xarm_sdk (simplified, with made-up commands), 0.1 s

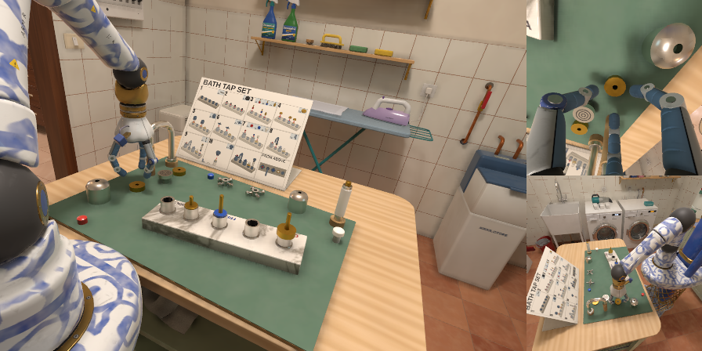R 468 233 67, 0 0 -100, 4 100 0, 52, tips 0 -34 147, 30 17 146, -29 17 147. Base. Camera -48 -334 440, 84 33 -44, 42 -90 13
arm.set_servo_cartesian([468.4, 233.0, 67.3, -179.8, -0.2, 177.5])
arm.set_gripper_position(309)
arm.move_thumb(0.0, -34.0, 146.6)
arm.move_index(29.5, 16.8, 146.4)
arm.move_middle(-29.0, 17.0, 146.9)
base.move(0.0, 0.0, 0.0)

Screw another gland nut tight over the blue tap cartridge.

arm.set_servo_cartesian([466.1, 232.7, 39.5, -179.8, -0.3, 177.5])
arm.set_gripper_position(308)
arm.move_thumb(0.0, -34.1, 146.6)
arm.move_index(29.7, 16.9, 146.4)
arm.move_middle(-29.1, 17.0, 146.9)
